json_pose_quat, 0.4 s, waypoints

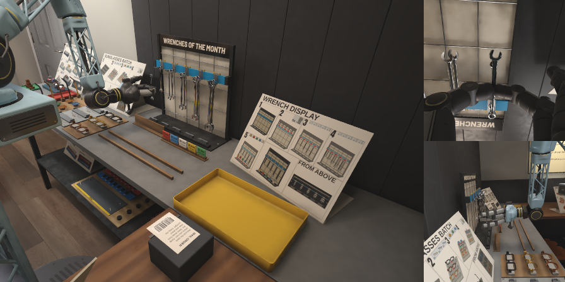R 725 75 1044, 99 -14 -4, 14 99 0, 0, tips 0 -12 158, 30 95 176, 0 8 160, -30 95 176. Camera -171 -827 1437, 75 46 -48, 53 -84 3
{"arm": {"position": [0.725, 0.075, 1.044], "rotation": [0.689, 0.049, 0.721, -0.050], "gripper": 0.000, "thumb": [0.000, -0.012, 0.158], "index": [0.030, 0.095, 0.176], "middle": [0.000, 0.008, 0.160], "ring": [-0.030, 0.095, 0.176]}}

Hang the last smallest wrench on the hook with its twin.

{"arm": {"position": [0.725, 0.074, 1.050], "rotation": [0.691, 0.049, 0.719, -0.048], "thumb": [0.000, -0.008, 0.155], "middle": [0.000, 0.002, 0.156], "ring": [-0.030, 0.096, 0.176]}}
